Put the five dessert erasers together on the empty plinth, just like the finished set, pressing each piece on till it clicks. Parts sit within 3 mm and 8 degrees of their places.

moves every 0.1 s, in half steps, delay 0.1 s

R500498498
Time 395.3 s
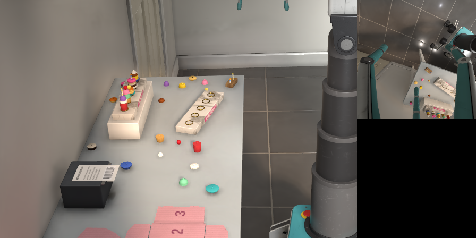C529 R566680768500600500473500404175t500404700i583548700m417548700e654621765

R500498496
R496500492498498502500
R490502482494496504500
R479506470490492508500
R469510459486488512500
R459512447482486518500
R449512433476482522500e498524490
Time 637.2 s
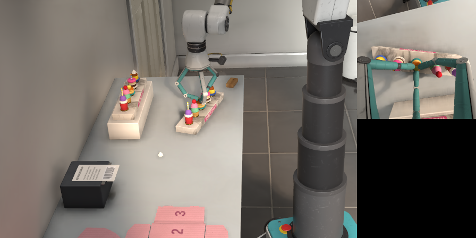C529 R501736684500600500425500434009t500489667i509506667m490505667e546632756

hold
hold
R502504498t500504498i496497498m504497497
R502508498m505497497
R502510498
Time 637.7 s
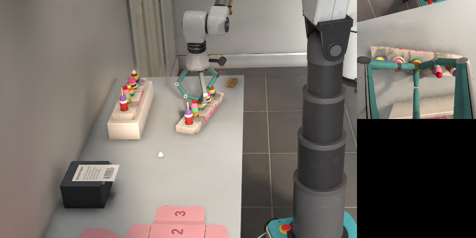C529 R501736683500600500425500434008t500489667i509505667m491504666e546632756

Ri496497498
hold
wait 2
R504500500t500502499i498498499m502499499
R504496500t500501500i499500500m501500500
Rt500499500i501500500m499500500
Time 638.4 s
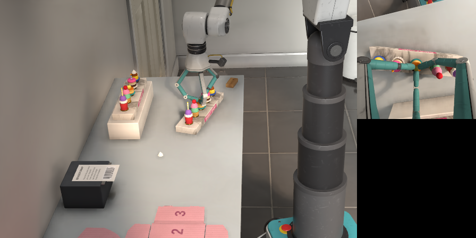C529 R501737683499600500425499434008t500489666i509505666m490505666e546632756

R502496500t500498500i502501500m499501500
R502492498t500497500i502501500m498501500
R502486498i502501500m498501500
R502476498i502501500m498501500
R500462494t500498500i503502500m497502500
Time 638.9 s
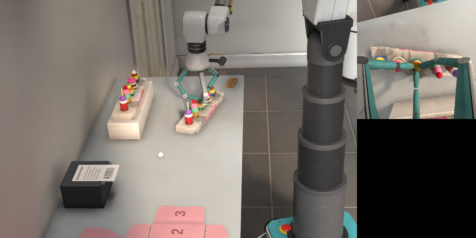C529 R501735683500600500425500434015t500486667i512507666m488506666e546632756

R492440482500496500500t500496501i504502501m496503501
R483424464500494500500t500496501i503502501
R469424433500492500500
R454436405500492500500e435538447
R442458383500490500500e418558422
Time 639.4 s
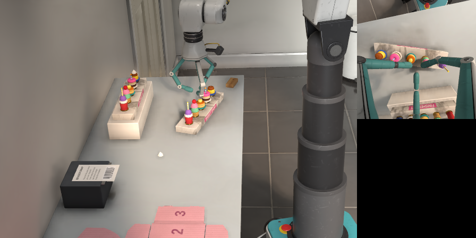C529 R498724677500600500427499431024t500482667i516509667m484509667e543631755

R436478375502490500500e412564406
R435498371502490500500
R437510369500490500500
R437522371500490500500
R437532373500490500500
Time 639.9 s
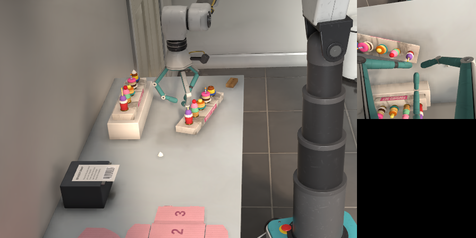C529 R484722653500600500432500427024t500481667i516509667m484509667e526644737

R440546377500490500500
R442556381500490502500
R448566395500490502500
R456572413500492502500
R471566441500494502500
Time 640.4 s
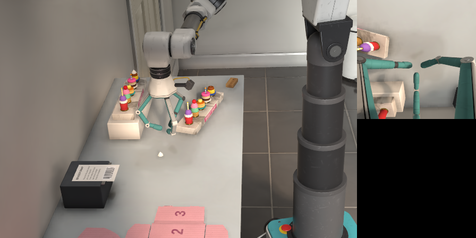C529 R471734628501600501437501422024t500481667i516509667m484509667e514654708

R485556464498494502500
R494534482
hold
hold
hold
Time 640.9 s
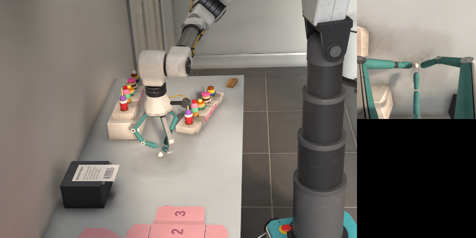C529 R469741624500600500440500420024t500481667i516509667m484509667e513656703

hold
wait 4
R494504502
R488512504
R488520504
R494526500
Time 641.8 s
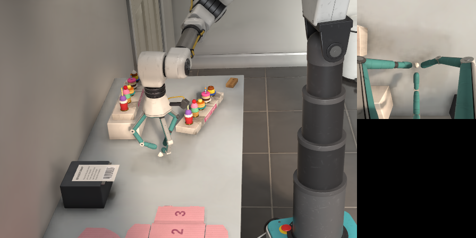C529 R468743624500600500440500420024t500481667i516509667m484509667e514656702

R500528498
R502526498
R502522498
R502516498
hold
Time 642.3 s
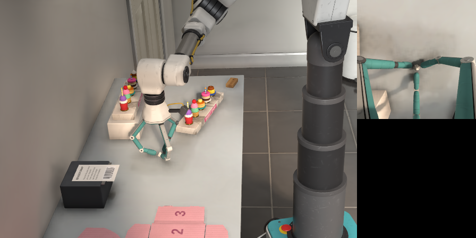C529 R467748624500600500440500420024t500481667i516509667m484509667e514657701

hold
hold
Rt500504500i496498500m504498500
Rt500504501
Rt500504501i496498500m504498500
Rt500504501i496497500m504498500
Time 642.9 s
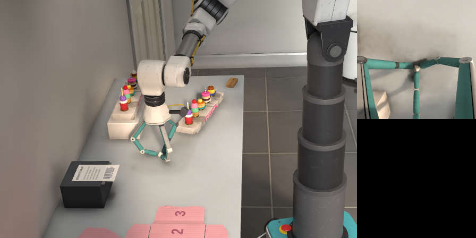C529 R467748624500600500440500420016t500486667i512507667m487507667e515658701

Rt500504501i496497500m504498500
Rt500504501i496497500m500500501
Rt500501499i498499498m502499498
Rt500501498i497498497m504498497
Ri497499498
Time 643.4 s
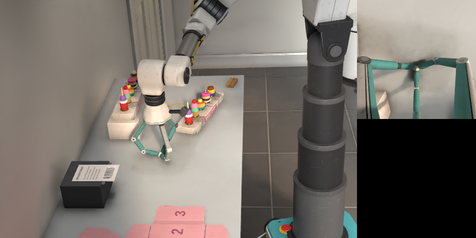C529 R467748624500600500440500420011t500489668i510506668m489506668e515657701

Rm502498499
R502500500i498499500m502499500
hold
hold
R502498500
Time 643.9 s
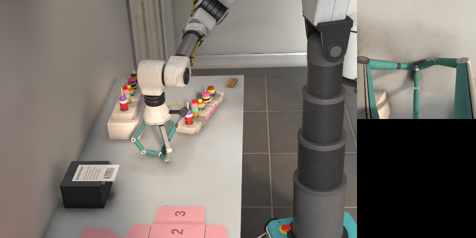C529 R467748624500600500440500420011t500488666i510506667m490506666e515658701

R502496500
R502494500
R502492500
R502488500
R502484498
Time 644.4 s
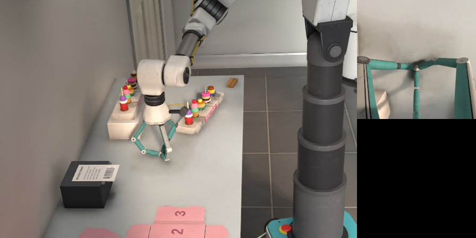C529 R467748624500600500440500420010t500488666i510506667m490506667e515657701

hold
Rt500501500
hold
hold
hold
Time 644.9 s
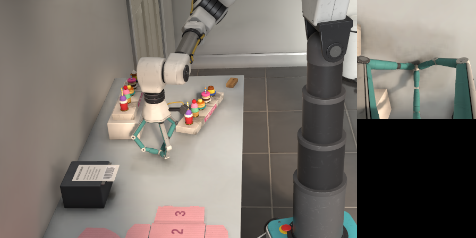C529 R467746624500600500440500420010t500488667i510506667m490506667e514657701

R502484500e492490506
R504468502
R508442514
R519424532
R533414557502498500500
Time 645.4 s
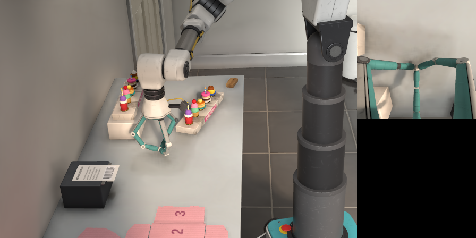C529 R468743625500600500440500420010t500488667i510506667m490506667e513655703

R546416581
R556426599t500502499i498498498m502498498
R562438611500498498500
R566448617500496498500m502498499
R566456619
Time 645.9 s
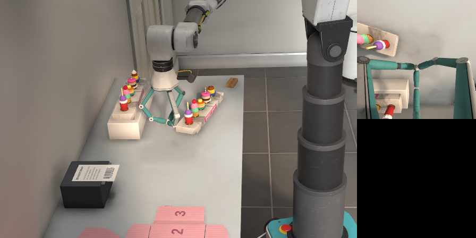C529 R476727640499600500440500420010t500488666i510505667m490506667e518649722

R568464621
R566468621e568426617
R568474623502498498500
R568476621
R570482623500496500500
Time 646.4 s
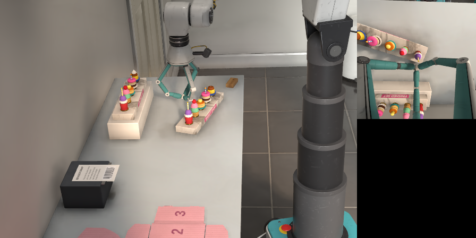C529 R489720665500600500442500419010t500488666i510505667m490506667e531637745

R570484623500496500500
R568488625
R566492623
R562500615502498498500
R558506603
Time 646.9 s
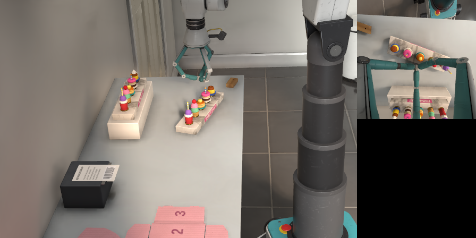C529 R503718692500600500443500418010t500488666i510505667m490506667e551612766

R548512579
R533516555500498500500
R521512530
R510506514
hold
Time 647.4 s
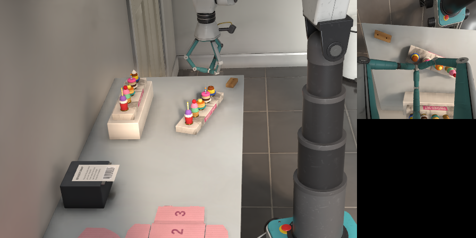C529 R511720705500600500444500417010t500488666i510505667m490506667e556602769

hold
hold
hold
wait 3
R500514498
R500534500
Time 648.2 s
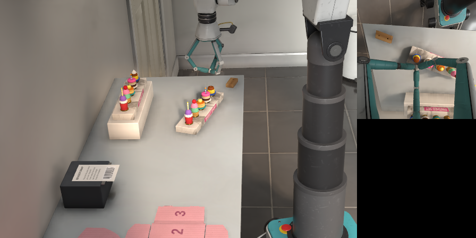C529 R511721706500600500445500417010t500488666i510505667m490506667e557601769

R502554500
R502564500
R502558498
R502544498
R502526498
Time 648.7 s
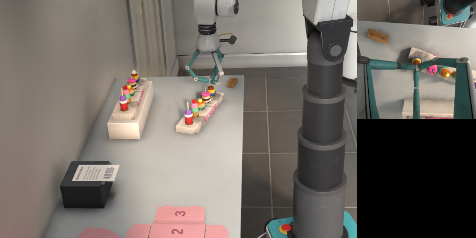C529 R511731706500600500445500417010t500488666i510505667m490506667e555608768

R502516498
hold
hold
hold
R502496498i498499500m502498498
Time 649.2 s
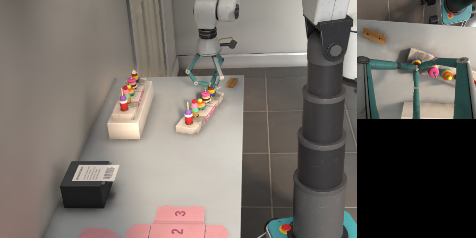C529 R511734706500600500445500417010t500488666i510505666m490505667e555610767

R502494498
R504494498
hold
R506500498
R504504498
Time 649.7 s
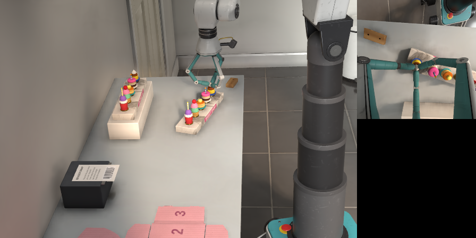C529 R511734706500600500445500417010t500488666i510506667m490505666e555610767

hold
Ri498498499m502500501
hold
hold
R504498500
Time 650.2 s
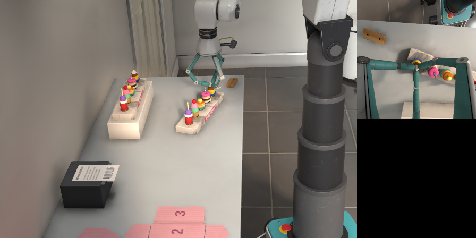C529 R511734706500600500445500417010t500488666i510505667m490505666e555610767

R504496500
R500494500
R498496498
R496500498m502499499
R498504498
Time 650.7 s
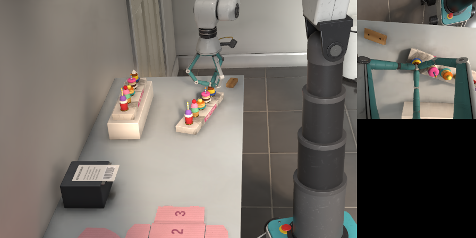C529 R511733706500600500445500417009t500489666i510505667m490505667e555610767

R500506498
Rm501499500
Ri497499498
hold
hold
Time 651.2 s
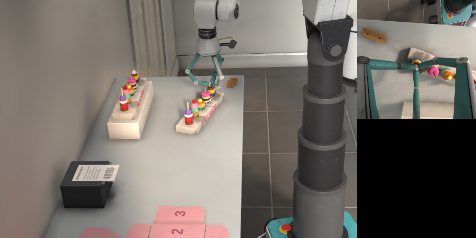C529 R511734706500600500445500417009t500489666i510505667m491505666e555610767

R502498498
R502496498
R502494498
R504496496
R504500496
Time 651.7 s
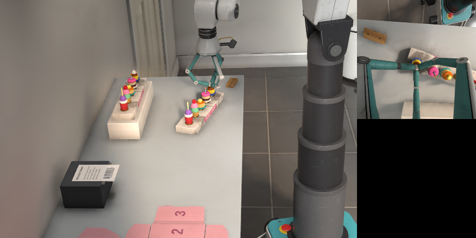C529 R511733706500600500445500417009t500489666i510505667m490505667e555610767

R504504496
Rt500502500i498499500
R502504498
Rt500501500m503499499
hold
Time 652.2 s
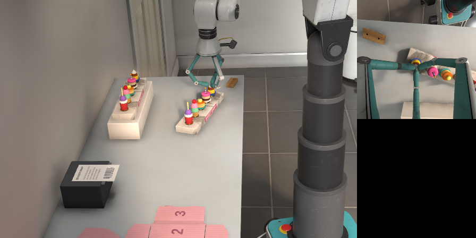C529 R511734705500600500445500417007t500490666i508504666m490505667e555610767

hold
R502498500
R502494500
R502494502
R502496504
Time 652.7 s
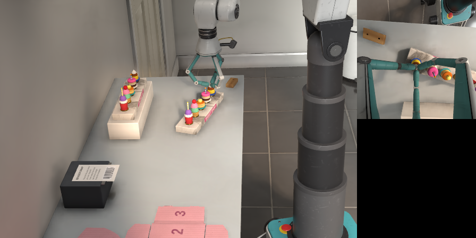C529 R511734706500600500445500417007t500490666i508504666m490505667e555610767

R502500504
R504504502i498500499
R504506500
hold
hold
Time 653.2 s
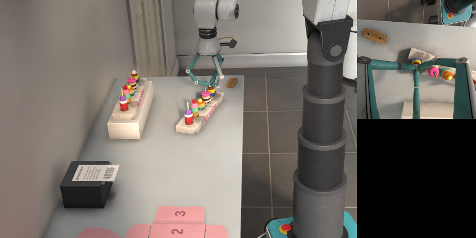C529 R511734706500600500445500417007t500490666i509505666m491505666e555610767

Ri498499500
R502502500
hold
Ri499500500m501500500
R502504500i499500500m501500500
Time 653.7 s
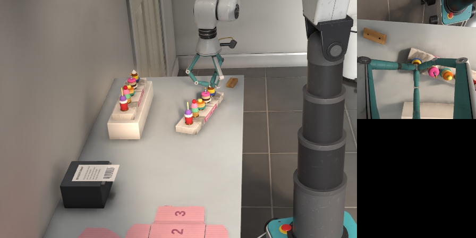C529 R511734706500600500445500417007t500490666i509505666m491505666e555610767

R504506500t500499500i501500500m499500500
Rt500498500i502501500m498501500
R504502502t500497501i503501501m497501500
R502494500t500496500i503501500m497501500
R500486498t500496500i504502500m497502500
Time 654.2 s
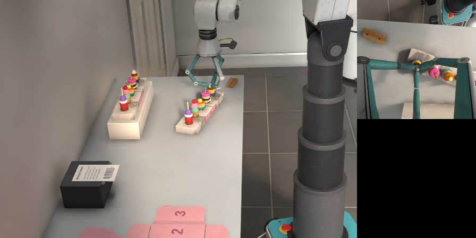C529 R511735706500600500445500417012t500488666i511506666m489506666e555610767

R498474496i503502500
R492460490t500495501i505503501m496503501
R482440484t500490501i508505501m491505501
R467422475t500489501i509506501m490506501
R455406467i507504501
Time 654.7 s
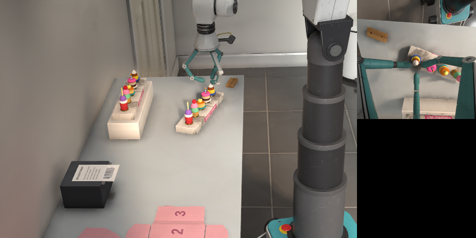C529 R509728705500600500444500417032t500477667i519511667m481511667e555608768

R447404461t500497500
R447410459
R451428461
R459448467
R472468477
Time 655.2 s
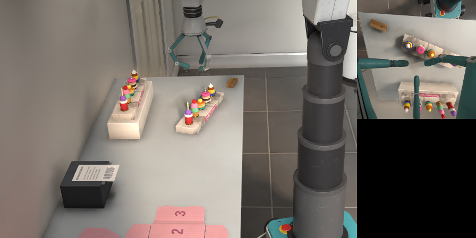C529 R499711698500600500444500417043t500472667i524514667m476514667e551607767

R486484486
hold
R500496496
hold
hold
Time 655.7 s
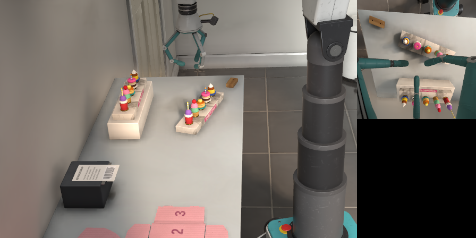C529 R496709696500600500445500417043t500472667i524514667m476514667e549610766

hold
hold
hold
hold
hold
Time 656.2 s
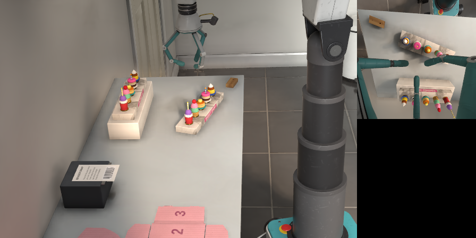C529 R496709696500600500445500417043t500472667i524514667m476514667e549610766

done
